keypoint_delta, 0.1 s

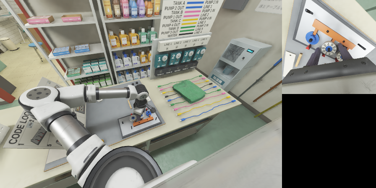R 0 569 336, 0 100 0, -41 0 -91, 59. Base. Camera 629, 0 73 68, 100 0 0

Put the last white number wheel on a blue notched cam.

R483469508498501501504501499 B500500500
